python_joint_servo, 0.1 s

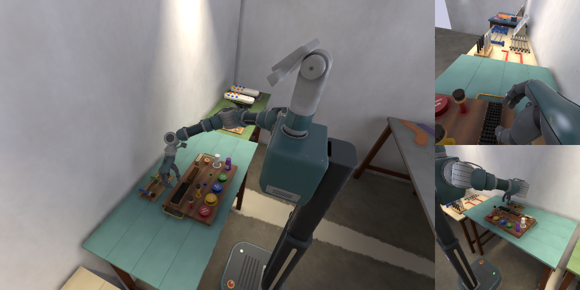R joints 65 25 -87 61 124 -64 -51, 523 10 923, -45 14 -88, 22 97 5, 40, tips 15 19 124, 24 74 125, 6 75 125, -10 40 66, -21 39 60. Torso joints 819. Base. Camera 84 564 1754, 28 -71 -64, -92 -39 3
arm.servo_j([1.135, 0.440, -1.522, 1.067, 2.169, -1.112, -0.886])
arm.gripper.move(0.040)
arm.move_thumb(0.015, 0.019, 0.124)
arm.move_index(0.024, 0.074, 0.125)
arm.move_middle(0.006, 0.075, 0.125)
arm.move_ring(-0.010, 0.040, 0.066)
arm.move_little(-0.021, 0.039, 0.060)
torso.move(0.819)
base.move(0.000, 0.000, 0.000)

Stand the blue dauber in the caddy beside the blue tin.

arm.servo_j([1.150, 0.415, -1.526, 1.069, 2.081, -1.028, -0.934])
